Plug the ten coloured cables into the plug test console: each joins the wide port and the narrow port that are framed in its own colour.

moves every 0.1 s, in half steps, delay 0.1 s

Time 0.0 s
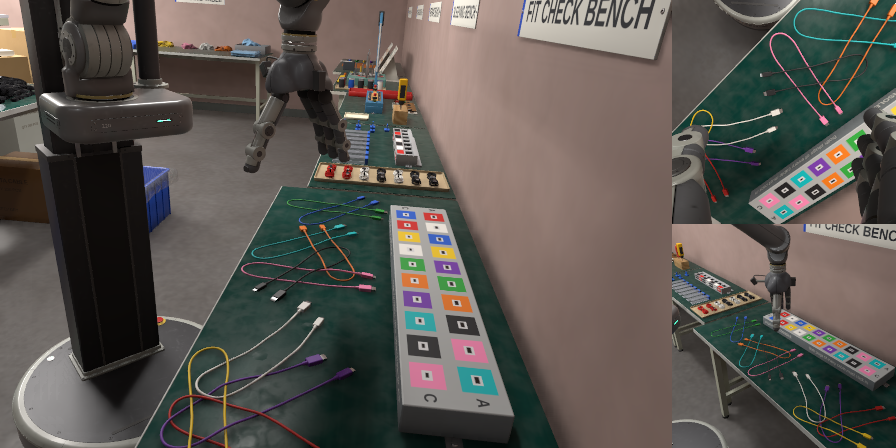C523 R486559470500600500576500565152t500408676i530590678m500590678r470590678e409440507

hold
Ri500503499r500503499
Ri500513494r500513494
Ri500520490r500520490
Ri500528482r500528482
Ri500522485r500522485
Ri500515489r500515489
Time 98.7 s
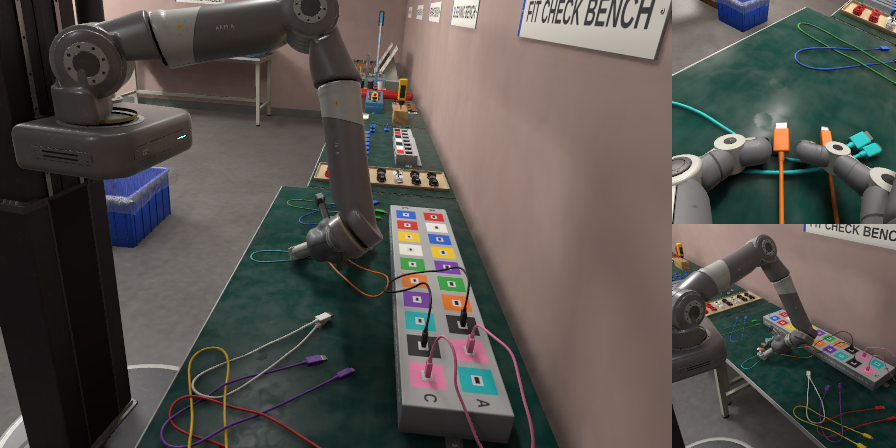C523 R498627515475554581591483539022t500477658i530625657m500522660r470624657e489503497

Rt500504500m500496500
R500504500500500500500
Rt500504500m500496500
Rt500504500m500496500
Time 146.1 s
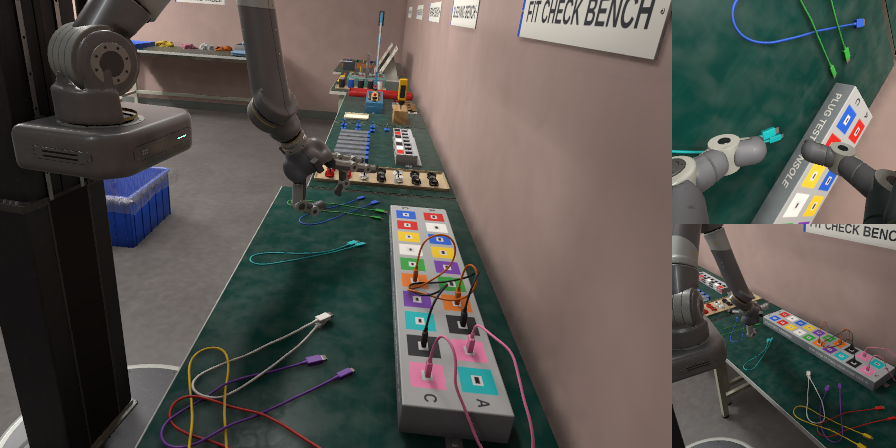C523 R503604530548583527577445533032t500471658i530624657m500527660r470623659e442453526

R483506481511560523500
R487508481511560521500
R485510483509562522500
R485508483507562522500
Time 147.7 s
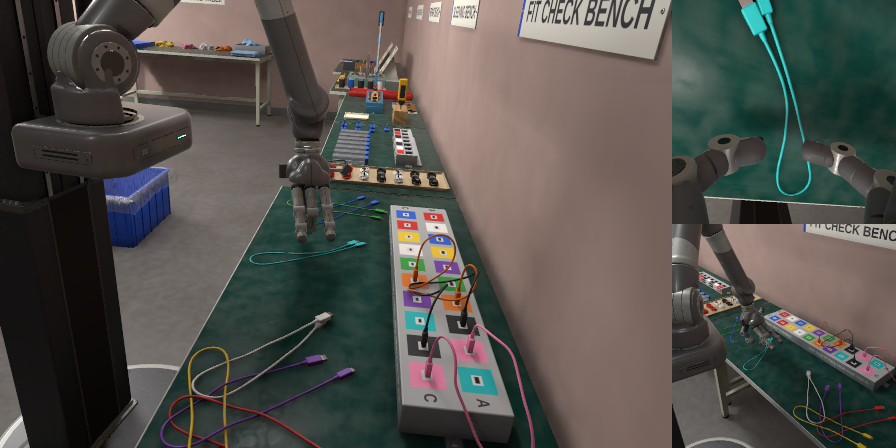C523 R491617515504598480518480404032t500471658i530624657m500527660r470623659e445460533

hold
hold
hold
R500514496
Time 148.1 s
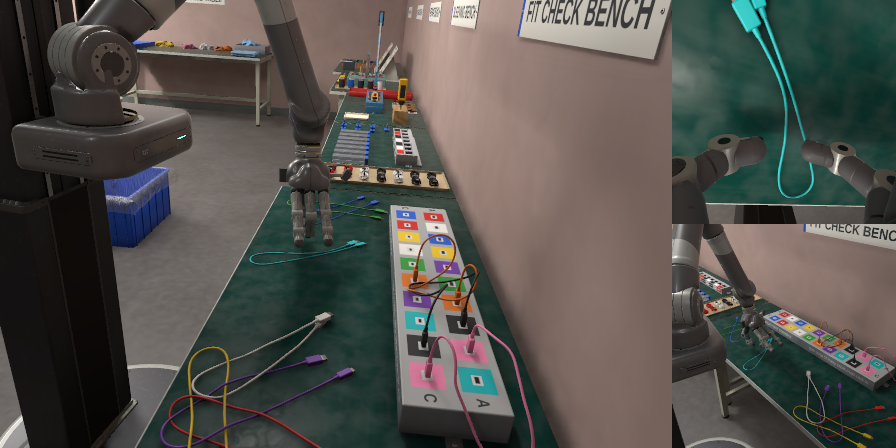C523 R491619515503598479516479403032t500471658i530624657m500527660r470623659e446462534

R502526494
R502530494
R502528496502498498500
R502526496
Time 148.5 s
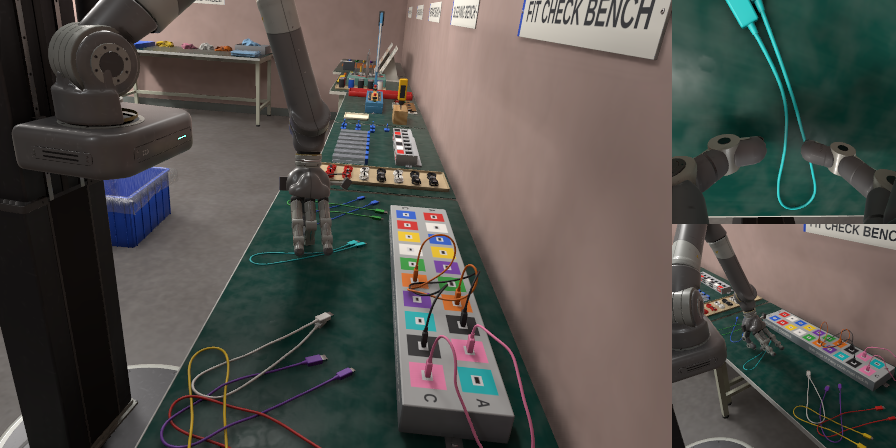C523 R491624514503598479516479404032t500471658i530624657m500527660r470623659e450465535

R500522496
R500516498
R500510500
hold
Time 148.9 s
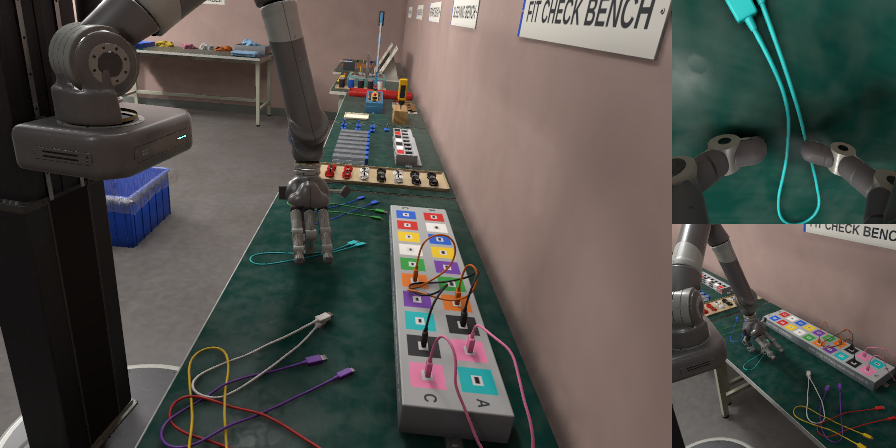C523 R491629513504598480517480404031t500472657i530624657m500527660r470623659e453469535

hold
hold
Rt500505501m500495500
Rt500506501
Rm500495500
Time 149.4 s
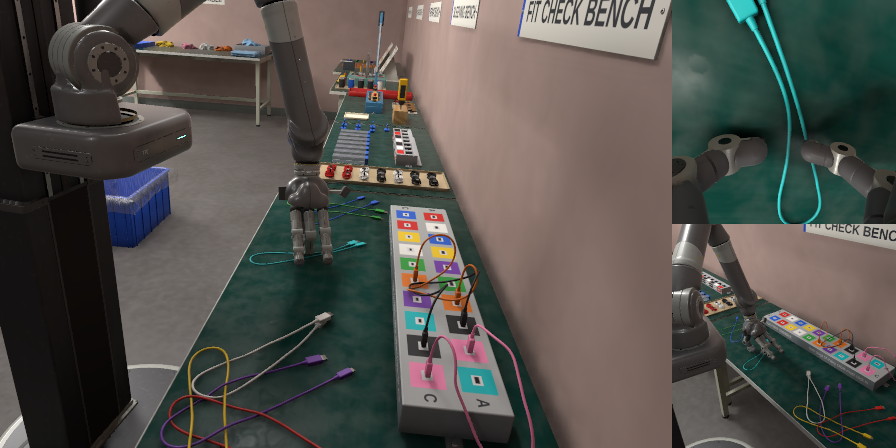C523 R491629513504598481517480403030t500472657i530624657m500526660r470623659e454469534

Rm500494500
Rt500503500m500495499
R500504498t500503500m500494500
Rt500503500m500495500
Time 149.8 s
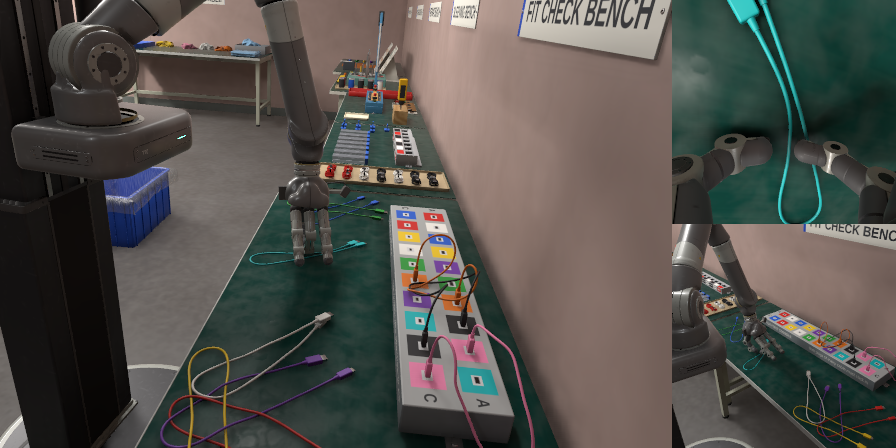C523 R491629513504598481517481403018t500477658i530624657m500519660r470623659e454469534

Rt500504500m500495500
Rt500504500m500495500
Rt500504500m500495500
Rt500504500m500495500
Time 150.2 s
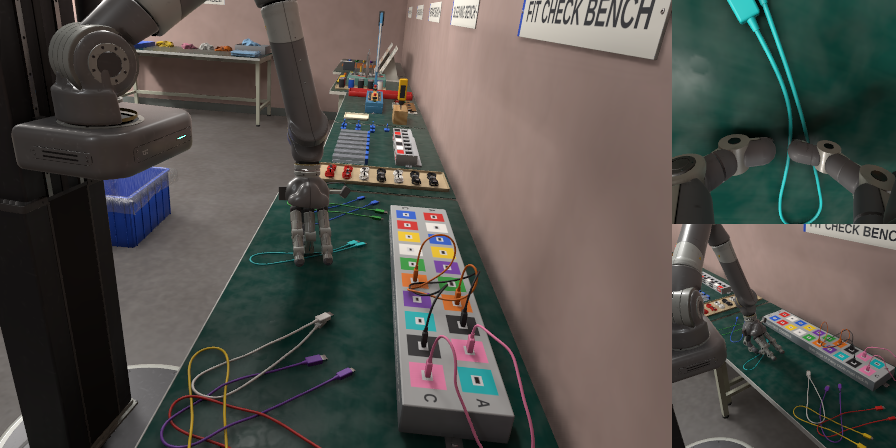C523 R491629514504598481517480403009t500480658i530624657m500513660r470623659e454469534

Rt500504500m500495500
Rt500504500
Rt500504500
Rt500504500
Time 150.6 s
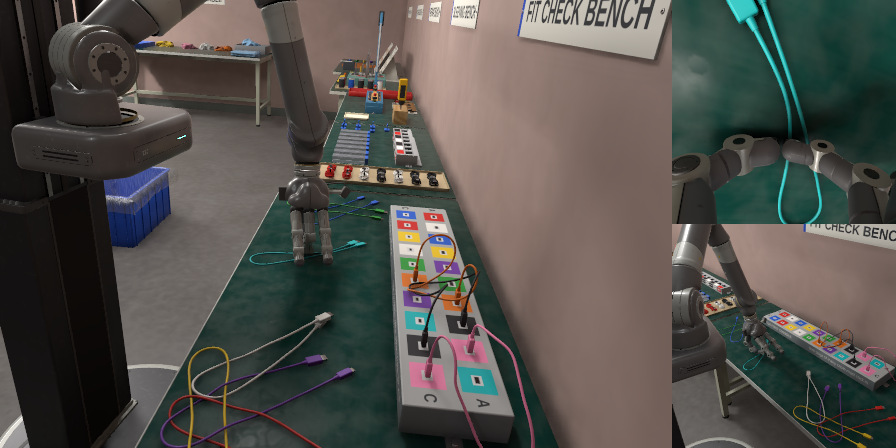C523 R491629513504598481517480403000t500484658i530624657m500508660r470623659e454469535

Rt500504500
Rt500505500m500495500
Rt500505500
Rt500505500m500495499
Rt500505499
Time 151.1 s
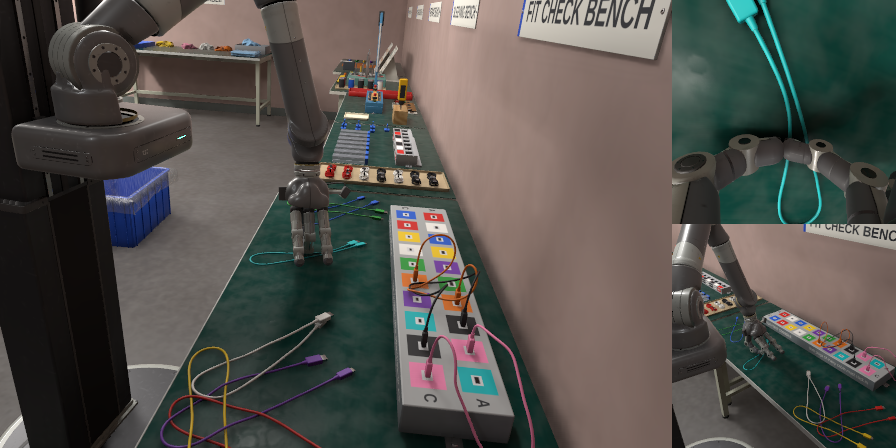C523 R491629513504598480517480404000t500489659i530624657m500507662r470623659e453469535

Rt500506499
hold
Rt500502498m500495497r500502498
Rt500503497i500498502m500492495r500500499
Rt500505495i500494505m500489493r500496504
Rt500506496i500492507m500489494r500492506
R500500500i500493506
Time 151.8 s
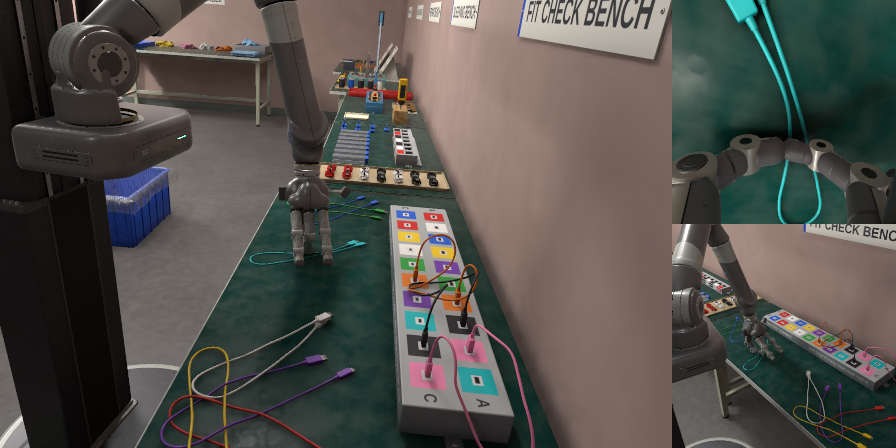C523 R491629513504598480517480404000t500490658i530620661m500507661r470618663e453469535

R500496500t500500498i500498501m500496496r500499501
R500492498502500500500t500492500i500504496m500507498r500507495
R500492496510500503500t500487501i500508493m500514499r500510492
R498494494520500505500i500511490r500507494e542472418
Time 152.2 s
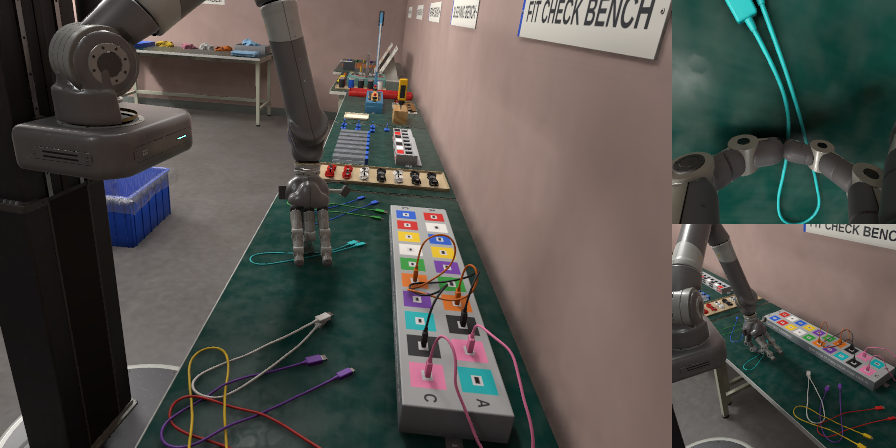C523 R491628513503599483517483403005t500484658i530616664m500512659r470620661e455467531

R499494490524500505500t500492500
R500494494516500501500i500505496r500502498e528482430
Ri500505496
R498502502502500500500
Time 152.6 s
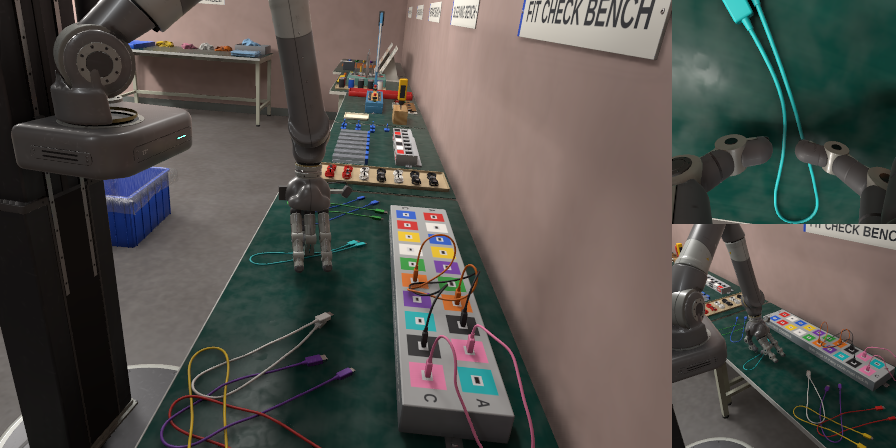C523 R491627512502600494517494402021t500477658i530622659m500521660r470624658e461464518

R500504500i500501499r500502498
R502506496i500501499r500503497
R500510500
R500510500
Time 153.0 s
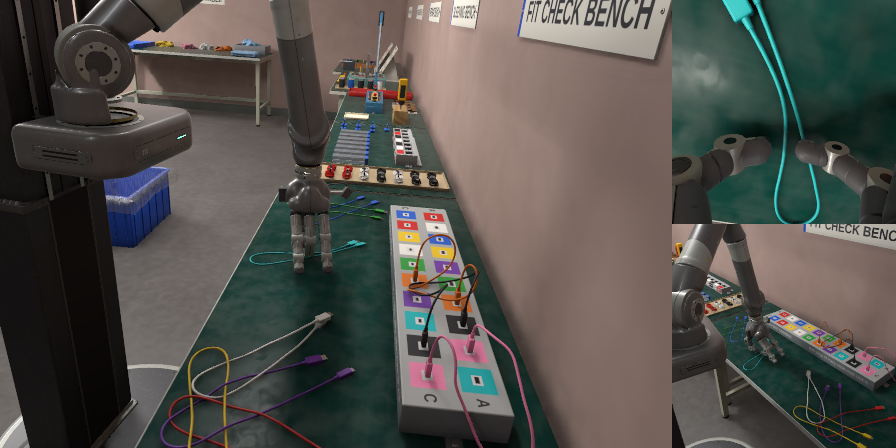C523 R491628512502600495517495402022t500476658i530623658m500521660r470622659e462464517

R500506500t500504500m500496500r500502498
R500504500t500506500m500495500
Rm500495500
Rt500504500m500499500r500503497
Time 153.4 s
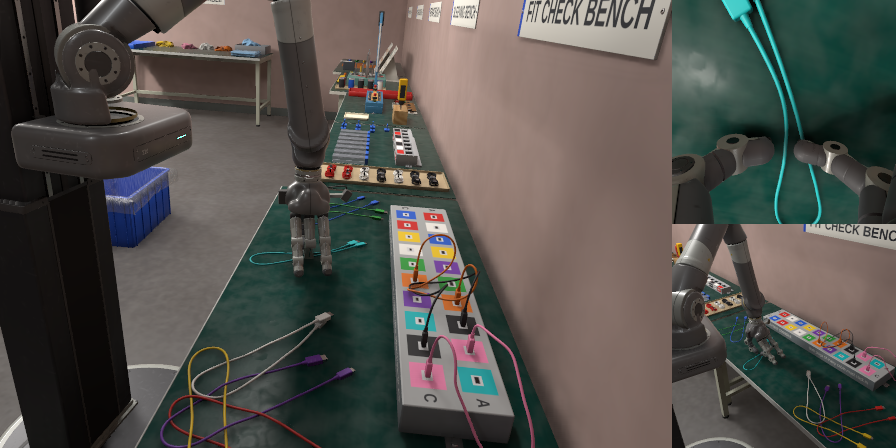C523 R491629512502600495517495402015t500480658i530623658m500519661r470621660e463465517

Rt500503500
Rt500503500
Rt500504500
Rt500504500
Rt500504500
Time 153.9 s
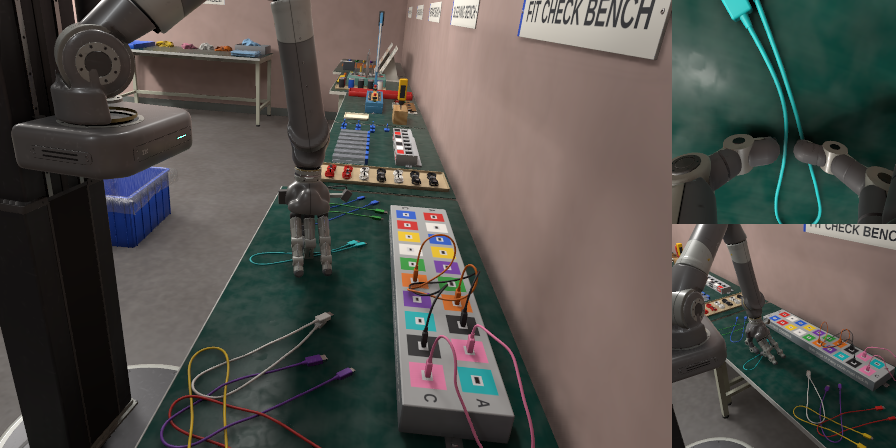C523 R491629512502600495517495402012t500484658i530623658m500520660r470621660e463465517

Rt500504500
hold
Rt500504500
hold
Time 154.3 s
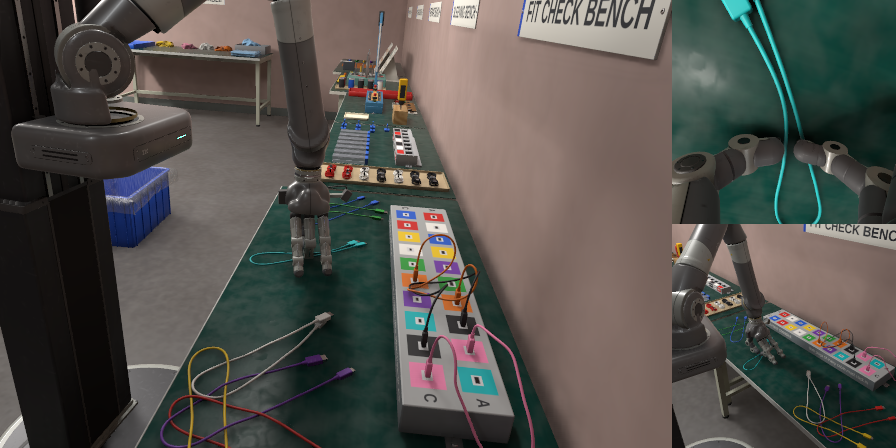C523 R491629512502600495517495402008t500488658i530623658m500520660r470621660e463465517

Rt500504500
Rt500504500
Rt500504500
Rt500499499m500498499
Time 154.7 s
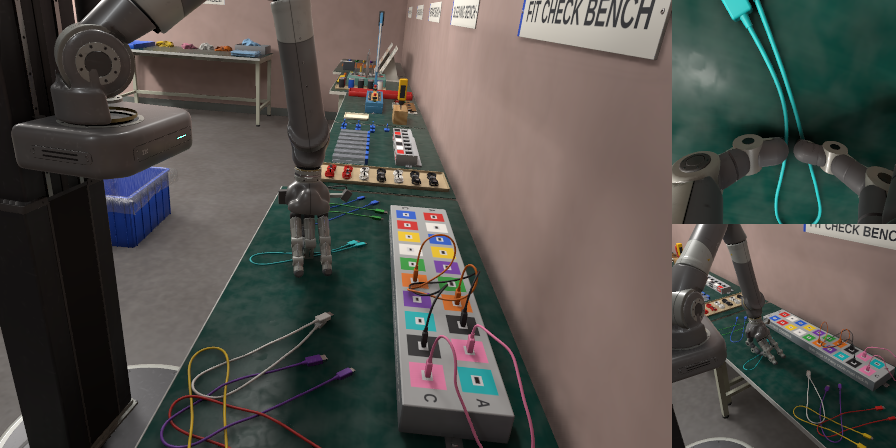C523 R491629512502600495517495402004t500492658i530623658m500520660r470621660e463465517

Rt500501498i500499500m500494498r500502498
Rt500503497i500496504m500490496r500498501
R500500500t500505497i500492507m500490496r500494505
Ri500492506r500493505
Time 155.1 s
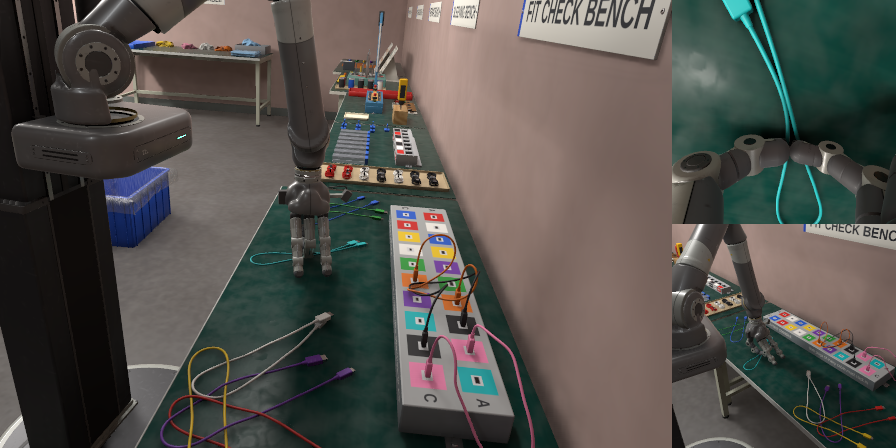C523 R491630512502600495517495402000t500494657i530619662m500514658r470617663e463465517

Rt500504498i500492506m500494497r500495504
Ri500493505r500495503
Rt500504498i500493505m500494497r500494504
hold
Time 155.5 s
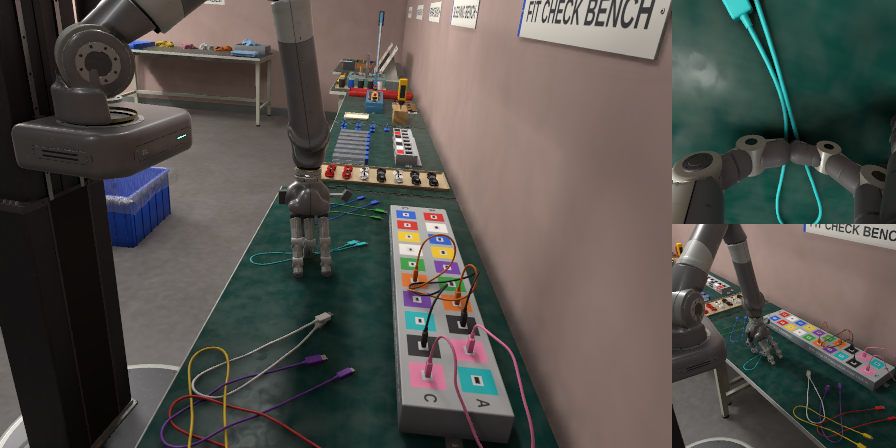C523 R491630512502600495517495402000t500495656i530611668m500513658r470611668e463465517

Rt500502498i500497502r500495503
Rt500498499i500499500m500496498r500499500
R500502500t500489501i500509493m500503500r500508494
Rt500483502i500515488m500508502
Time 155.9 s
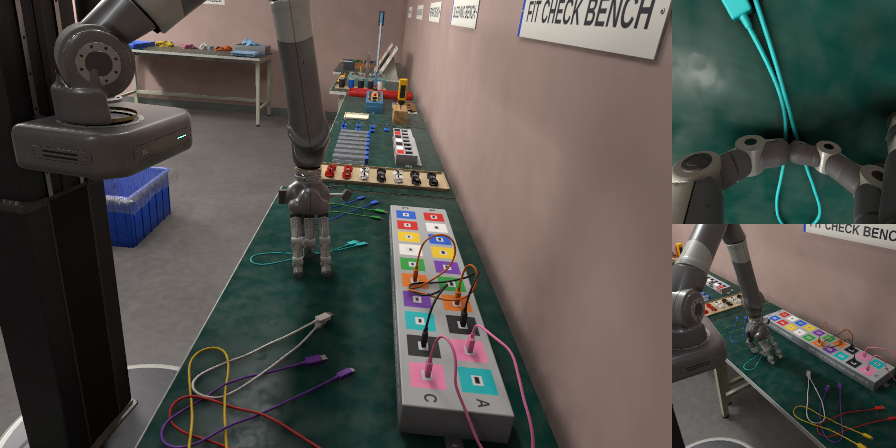C523 R491629512502600494517494402000t500493656i530609669m500513658r470609669e463465517

Rt500484502i500513490r500515489
Rt500489501i500509492
Rm500504501
Rt500496500i500502498m500503501
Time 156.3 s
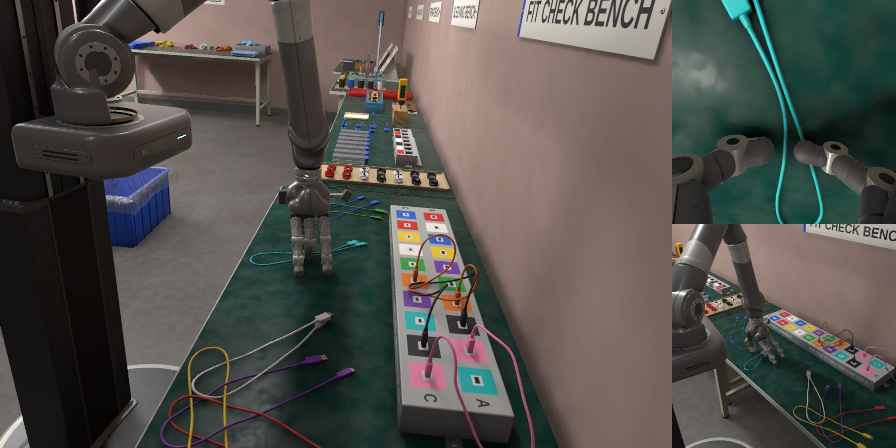C523 R491630512502600495517495402019t500478658i530623658m500520659r470623658e463465517

Rt500498500m500503501
Rt500499500
hold
Rt500501500
R500498500
R500478502
R502454508m500501501
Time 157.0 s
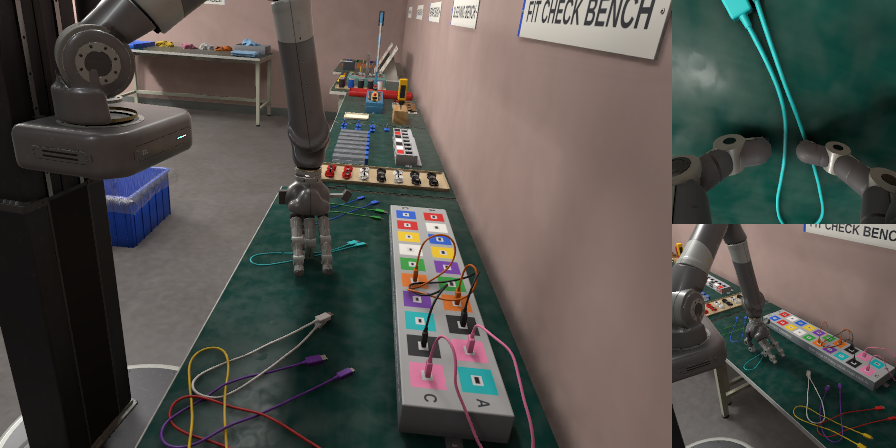C523 R491629512502600495517495402023t500476658i530625657m500522660r470624657e462464517

R505438524508490500500m500499500
R510432540518476499500
R517442555524464497500
R520454569530458492500e502474418
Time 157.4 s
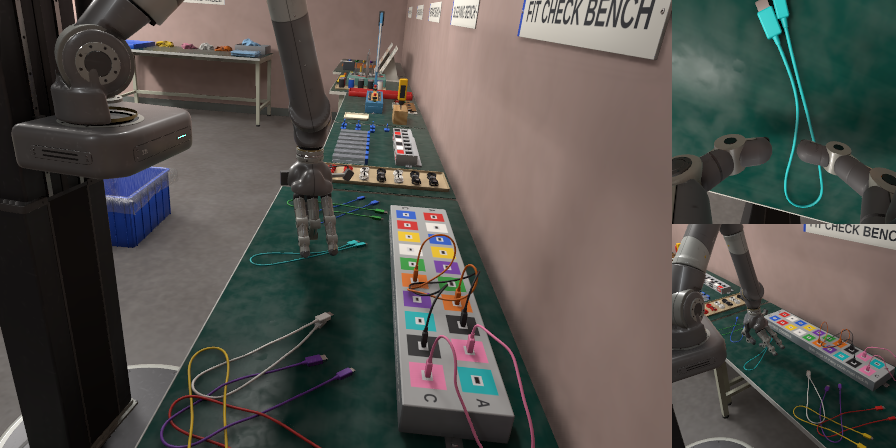C523 R493615519503600504529503404022t500476658i530625657m500522660r470624657e456453507

R522466579532456490500e514490419
R524472581531456486500e526504421
R526482581531456482500e537518414
R524490579533456480500e551536403
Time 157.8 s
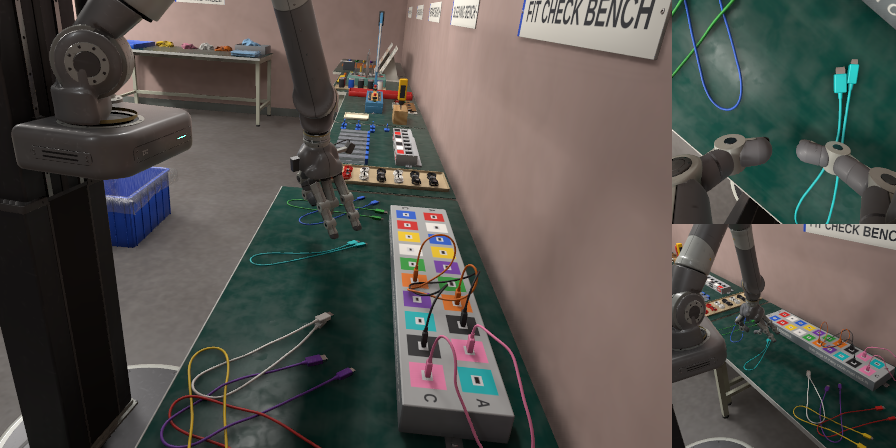C523 R497608535506597524557517419022t500476658i530625657m500522660r470624657e458452495

R522498571531458480500
R521506561529464478500
R516520545523476483500
R511528527515488489500
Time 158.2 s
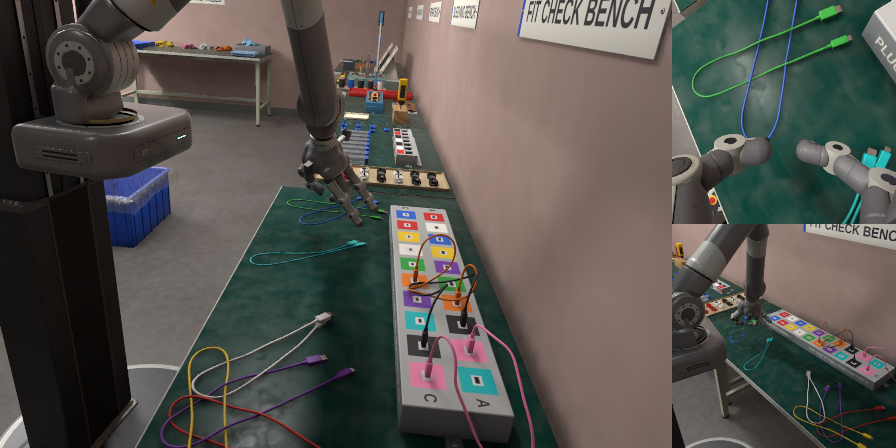C523 R502608551508588546582520446022t500476658i530625657m500522660r470624657e469462475

R505520514508494496500
R500508504
hold
hold
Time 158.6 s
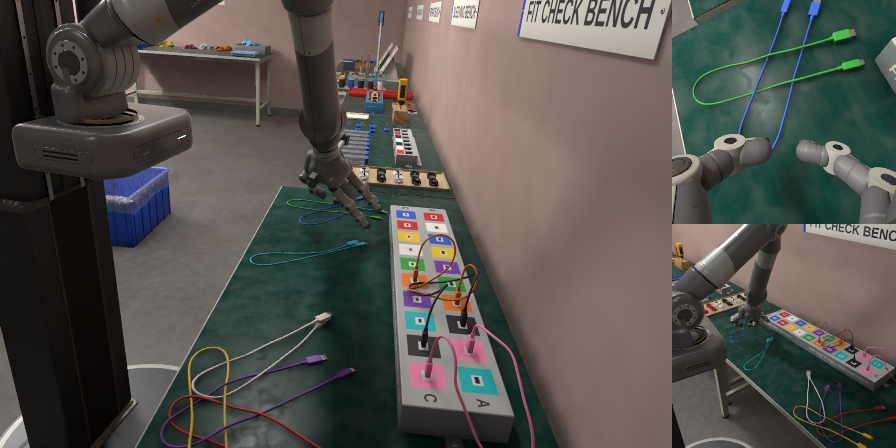C523 R503612555509585552586520453022t500476658i530625657m500522660r470624657e475471467

R500510500
R498522500502500500500
R498530500
R500532498
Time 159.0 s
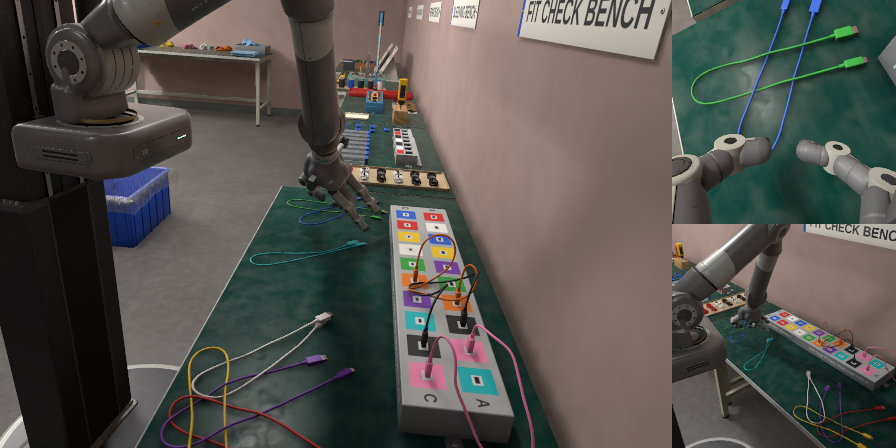C523 R503614555509584553586520453022t500476658i530625657m500522660r470624657e477475465

R500528500
R500522498
R503512490
R509502481
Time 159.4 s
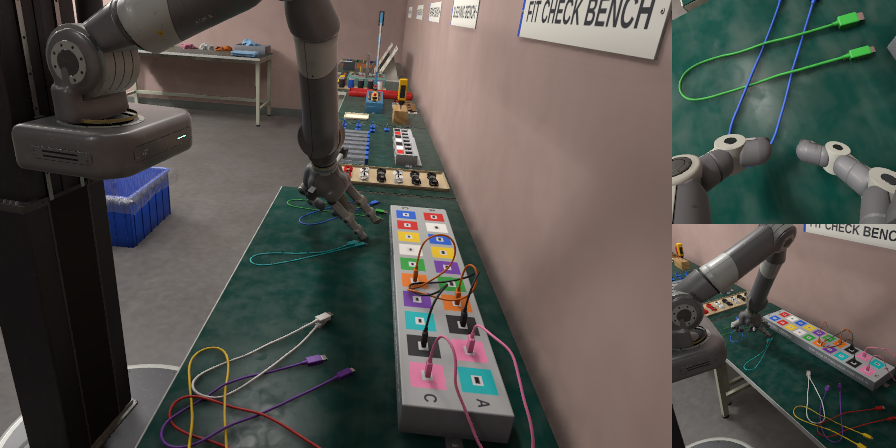C523 R503621554509584553586520453022t500476658i530625657m500522660r470624657e481481463

R510500469
R508502462
R506500458
R504500462
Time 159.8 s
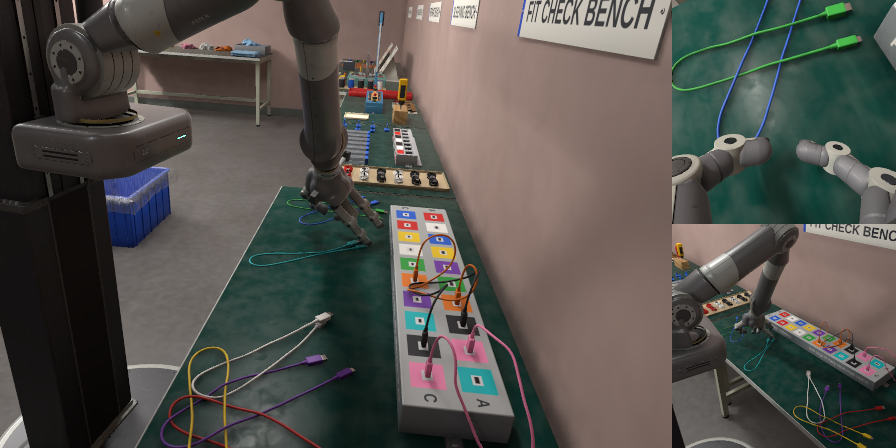C523 R505621549510584553586520453022t500476658i530625657m500522660r470624657e479481459

R504500470
R503500478
R500492494
R498478508
